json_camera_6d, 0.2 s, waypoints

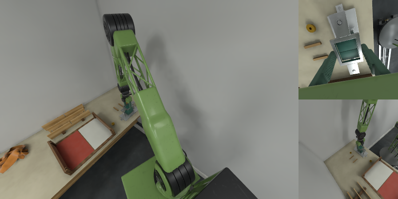R -217 67 1053, 1 73 68, 78 42 -46, 68. Camera 882, 0 -73 -69
{"arm": {"position": [-0.217, 0.067, 1.053], "rotation": [0.620, -0.538, 0.572, 0.785, 0.417, -0.458], "gripper": 0.068}}

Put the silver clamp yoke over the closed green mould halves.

{"arm": {"position": [-0.218, 0.072, 1.058], "rotation": [0.619, -0.539, 0.571, 0.785, 0.427, -0.449], "gripper": 0.059}}
